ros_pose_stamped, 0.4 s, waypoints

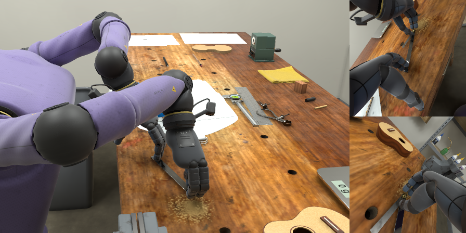R 540 -369 922, 0 1 -100, 9 -100 -1, 21, tips 17 22 105, 26 58 106, 7 58 106. L 446 -198 926, -14 7 -99, -87 46 15, 83, tips 17 11 104, 26 -92 106, 7 -92 106. Camera 375 -1072 1392, 16 90 -40, 99 -16 3
right_pose: {position: {x: 0.5400, y: -0.3690, z: 0.9220}, orientation: {x: -0.999, y: -0.043, z: -0.002, w: 0.004}}
right_gripper: {position: 0.0206}
right_thumb: {thumb_x: 0.0166, thumb_y: 0.0220, thumb_z: 0.1053}
right_index: {index_x: 0.0263, index_y: 0.0582, index_z: 0.1063}
right_middle: {middle_x: 0.0072, middle_y: 0.0582, middle_z: 0.1063}
left_pose: {position: {x: 0.4461, y: -0.1983, z: 0.9264}, orientation: {x: 0.514, y: -0.854, z: -0.063, w: 0.041}}
left_gripper: {position: 0.0826}
left_thumb: {thumb_x: 0.0168, thumb_y: 0.0108, thumb_z: 0.1042}
left_index: {index_x: 0.0263, index_y: -0.0924, index_z: 0.1062}
left_middle: {middle_x: 0.0072, middle_y: -0.0924, middle_z: 0.1062}

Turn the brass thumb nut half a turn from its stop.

right_pose: {position: {x: 0.5416, y: -0.3713, z: 0.9220}, orientation: {x: -0.999, y: -0.047, z: -0.002, w: 0.003}}
right_gripper: {position: 0.0195}
right_thumb: {thumb_x: 0.0163, thumb_y: 0.0224, thumb_z: 0.1053}
right_index: {index_x: 0.0263, index_y: 0.0587, index_z: 0.1062}
right_middle: {middle_x: 0.0072, middle_y: 0.0583, middle_z: 0.1063}
left_pose: {position: {x: 0.4444, y: -0.1960, z: 0.9204}, orientation: {x: 0.516, y: -0.852, z: -0.076, w: 0.043}}
left_index: {index_x: 0.0263, index_y: -0.0916, index_z: 0.1065}
left_middle: {middle_x: 0.0072, middle_y: -0.0918, middle_z: 0.1066}
